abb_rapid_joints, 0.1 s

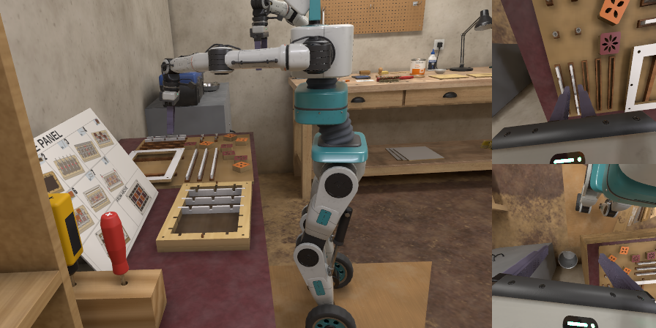R joints 135 54 -100 124 -54 98 -110, 310 -208 281, 0 0 -100, 0 100 0, 128. L joints 90 1 -100 38 91 -79 51, 648 79 60, 14 4 -99, -25 97 0, 20. Torso joints 386. Base. Camera -19 1447 450, 23 -91 -35, -97 -23 -5
T_ROB_R: MoveAbsJ [135.1,53.9,-100.4,123.7,-53.5,97.5,-110.2], vmax, fine, tool0;
T_ROB_R: g_MoveTo 128.0;
T_ROB_L: MoveAbsJ [89.8,1.4,-99.9,37.9,91.4,-78.7,51.4], vmax, fine, tool0;
T_ROB_L: g_MoveTo 20.3;
Set_torso [386.2];
Set_base [0.0,0.0,0.0];

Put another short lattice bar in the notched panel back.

T_ROB_R: MoveAbsJ [135.1,53.9,-100.4,123.7,-53.6,97.5,-110.2], vmax, fine, tool0;
T_ROB_L: MoveAbsJ [88.5,0.9,-99.9,36.6,90.8,-77.7,50.8], vmax, fine, tool0;
